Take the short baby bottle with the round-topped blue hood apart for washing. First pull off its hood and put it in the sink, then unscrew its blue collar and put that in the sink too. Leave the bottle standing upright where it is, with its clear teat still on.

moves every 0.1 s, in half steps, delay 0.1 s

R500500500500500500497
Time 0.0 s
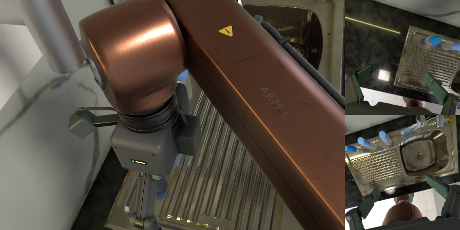C550 R543590414500600500530500595138e609539469 L487613312500600500530500595138e547560247

R495504494500504500500 L500504504502500504500
R484512486498508500491 L499514510503502508491
R467524471498520502500 L494532523508504517500
R445540453496530504489 L492552537513508527487
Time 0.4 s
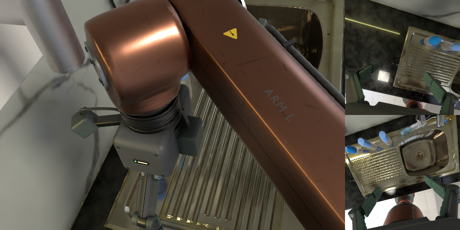C550 R542591413500600499532501595129e608540468 L487614313498600501530500595132e548561247

R425552439496540504500 L487570550518510536500
R412562429494548505487 L486580558520510542489
R406566423495552507500 L486586562523512546500
R403568421495552507488e431526431 L486588564525512546489
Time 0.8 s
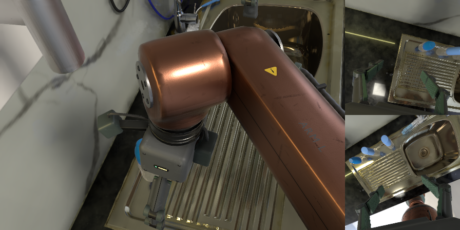C550 R533597405498600498548503588117e600542462 L485623319482598508534499594119e549565242

R403570421495554509500e434524426 L489588567525514548500
R403570419493554509488 L489588567525514548489
R403570419493554509500 L489588567525514548500
R403570419493554507487 L491588569525514548489
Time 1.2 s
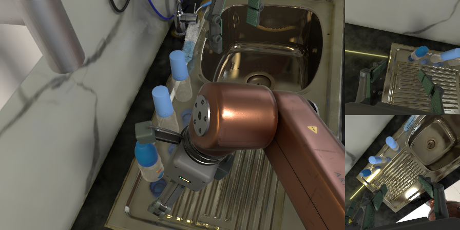C550 R516609392494600496573507568099e589546450 L482638330457588522541498591101e551574236

R401570420495554507500 L491588569525514548500
R401570420495554509488 L491590567525514548490e506622495
R401570420495554509500 L491588567525514548500e510634501
R403568419495554509489 L490584563525514546494
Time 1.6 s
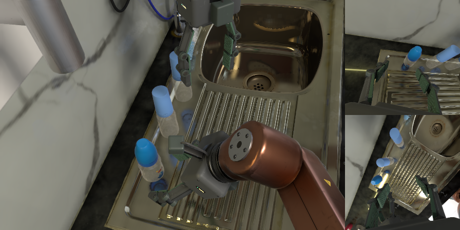C550 R501620379490599495589511544082e579553435 L479652340439571535548498588087e551590235

R406566423493552509500 L494574555522512540500
R408564425495550509494 L496558541517508532500
R421556436495544509500 L499538526
R438544448497534506500 L501522514505502512500
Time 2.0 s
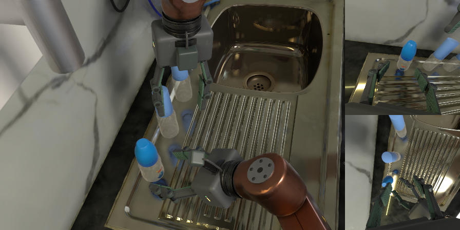C550 R487631367486599496597514517072e572563416 L478662348429554545553499585084e553610236

R460528466497522506500 L501508506503502506500
R478514482498512504500
hold
hold
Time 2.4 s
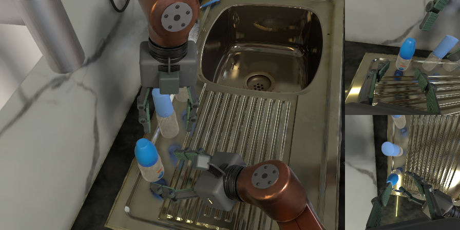C550 R481635362484599496599516505072e570572401 L478664349427550547554500584084e555615237

hold
hold
L500500502500500500497
L493504507
L483510512500500500491
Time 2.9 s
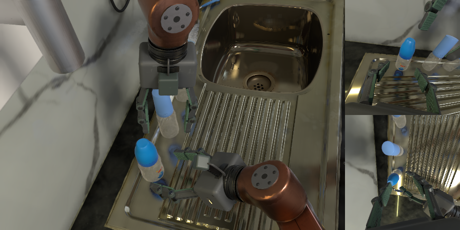C550 R480635361483599496598517504072e570572401 L478664349427550547554500584084e555616237

L468520523
L457526531500500500492
L451530535e479522548
L451530533e481520546
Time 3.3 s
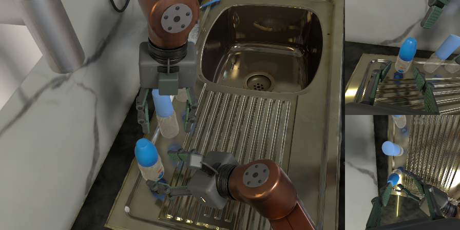C550 R480635361483598496598517505072e570572401 L474667352427550547554500584071e553618240

L461526528e484518540
L470520521e489516531
L481512514e492510521
hold
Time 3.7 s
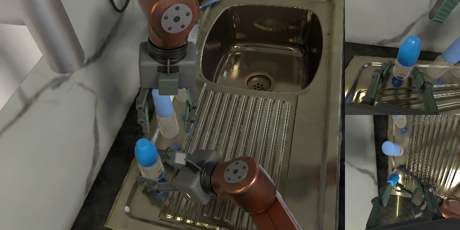C550 R480635361483598496598517505072e570572401 L467671356427550547554500584070e551621247

hold
L498500500500500500460
L500498500500500500460
L500498500500500500460
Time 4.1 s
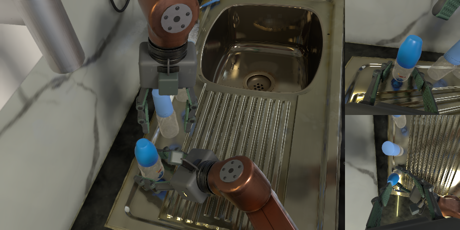C550 R480635361483598496598517505072e570572401 L466672358427550547554500584069e550621248

L500498500500500500460
L500500500500500502460
L500500500500500502490
L502500500500500500490
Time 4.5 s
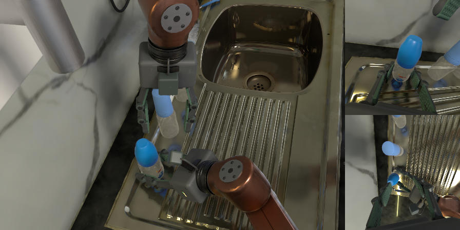C550 R480635361483598496598517505072e570572401 L466672358427550547554500584053e550621248

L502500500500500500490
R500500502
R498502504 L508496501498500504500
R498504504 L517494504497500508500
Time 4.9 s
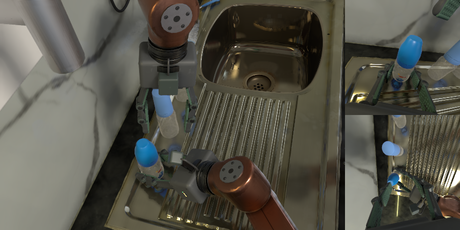C550 R480635361483598496598517505072e570572401 L466672358427550547554500584052e550622248

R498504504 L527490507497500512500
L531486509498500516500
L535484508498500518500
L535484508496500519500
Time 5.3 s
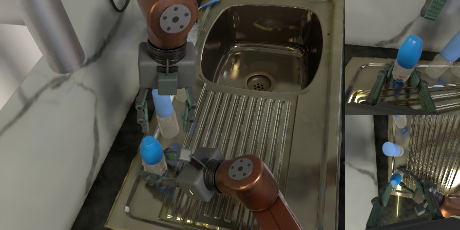C550 R480636362483598496598517505072e570573401 L469671358425547546554504584053e551624248

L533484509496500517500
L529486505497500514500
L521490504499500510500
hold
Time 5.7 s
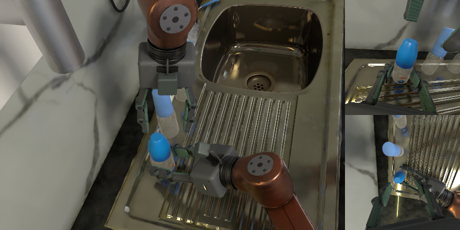C550 R480636362483598496598517505072e570573401 L474669360421541545553511584054e553628247

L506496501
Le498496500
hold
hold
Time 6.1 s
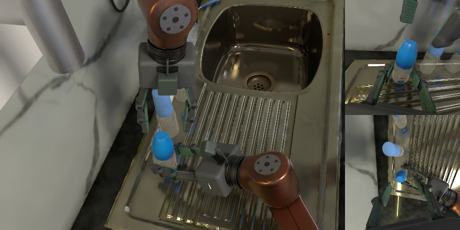C550 R480636362483598496598517505072e570573401 L475668360420539545553512584054e554629247

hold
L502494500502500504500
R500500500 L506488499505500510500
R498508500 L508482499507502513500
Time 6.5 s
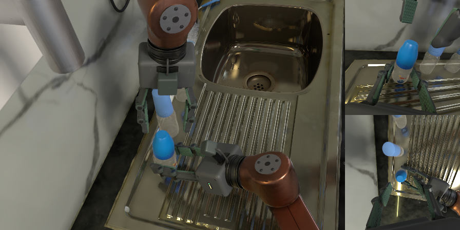C550 R480636362483598496598517505072e570573401 L475668360420538545553512584052e554628247

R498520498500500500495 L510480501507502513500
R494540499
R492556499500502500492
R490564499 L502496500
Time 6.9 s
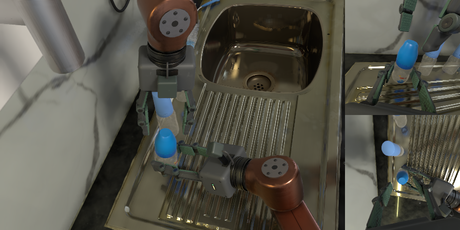C550 R479638362483598496598517505067e570575399 L476665360418532547553513584052e556631246

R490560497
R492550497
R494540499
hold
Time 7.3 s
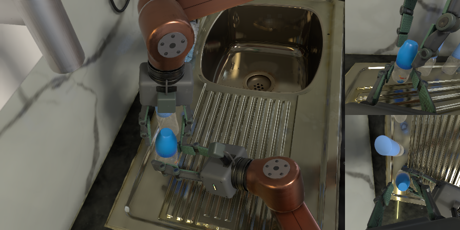C550 R477648361483599496599517504063e570582395 L476665360418531547553513584052e556631245

R498514500
hold
R500500500500500500460
R500498500500500500460
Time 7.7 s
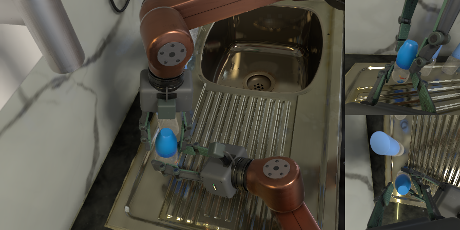C550 R477651361483599496598517504063e570585393 L476665360418531547553513584052e556631245

R502498500500500500460
R502500500500500500460
R502500500500500502460
R500498500500500502490 L502498502
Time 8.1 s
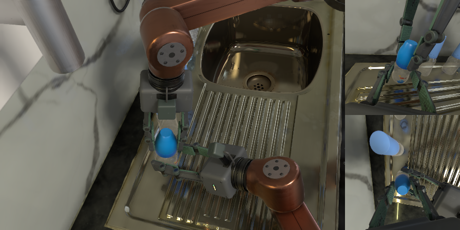C550 R477651361483599496599517504047e570585393 L476665360418531547553513584052e556631245

R500498500500500500490
R500498500500498500490
hold
hold
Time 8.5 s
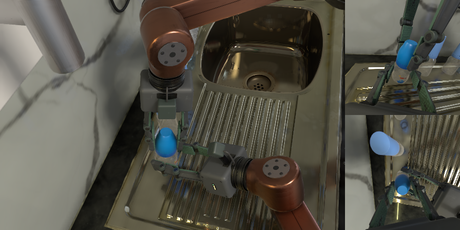C550 R477651361483599496599517504047e570584393 L476665360417531547553513584052e556631246

hold
hold
hold
R500494500
R500488500
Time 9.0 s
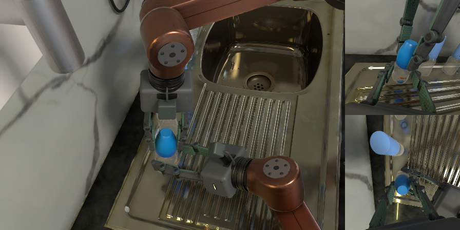C550 R477651361483599496598517504047e570584394 L476665360417531547553512584052e556631246

R502484502
R502480500
R502480500
R502480500
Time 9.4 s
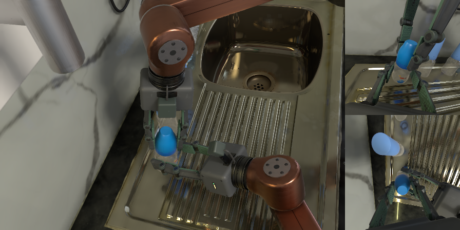C550 R477650362483599497598517504046e570583394 L476664360417530547553512584052e556631246

R504480500
R504480500
R504480500
R504480500
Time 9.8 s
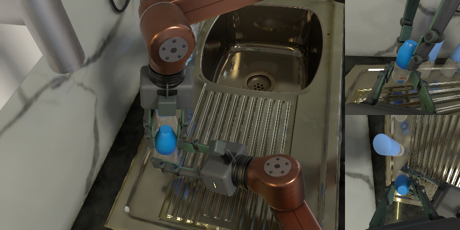C550 R477649362483598497598517504046e570582396 L476663360417530548553512584052e556631245

R504478500
R504478500 L500520498498500498500
R504476500
R504476500
